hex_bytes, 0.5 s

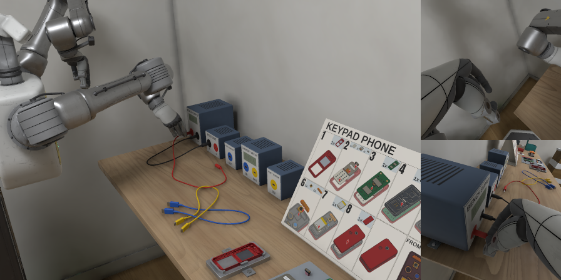R -156 634 1617, 34 92 22, 45 5 -89, 0, tips 19 44 122, 19 58 123, 7 48 69, -11 46 61. L -456 379 1483, 8 100 -4, 12 -4 -99, 10, tips 17 -32 122, 18 -69 123, 7 -47 80, -11 -43 71. Base. Camera 670, -3 38 92, 100 8 0

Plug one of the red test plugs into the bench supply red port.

800800800800800800E3A7D566E8927B29858B48067F98548017EB860800800800800800800E7A8008008008008008008008008008008008007FC7FF801
